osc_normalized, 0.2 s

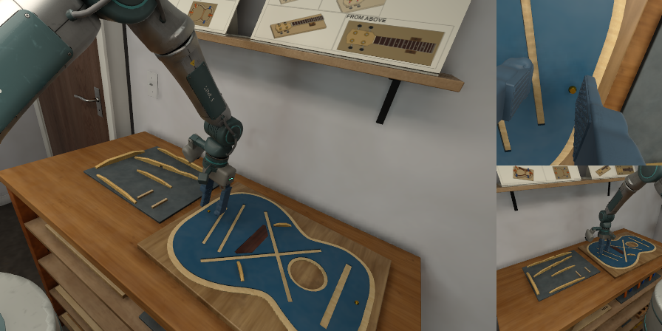R 586 -18 73, -2 12 -99, 6 99 12, 43. Base. Camera 88 -383 548, 79 39 -47, 51 -85 14

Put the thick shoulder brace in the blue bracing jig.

[0.033, 0.295, -0.001, 0.022, -0.002, 0.000, 0.05, 0.000, 0.000, 0.000]
